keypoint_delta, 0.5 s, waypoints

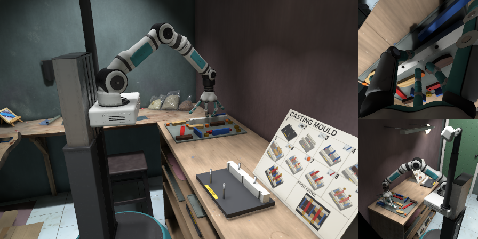R 169 524 1596, 0 100 0, 24 0 -97, 38, tips 0 -27 147, 113 -36 129, 16 22 147, -16 22 147, -110 -35 132. Base. Camera 584, -1 33 94, 100 3 0

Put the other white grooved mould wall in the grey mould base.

R500500498499500504501500496t500500500i500500500m500500500r501499499l497499497 B500500500
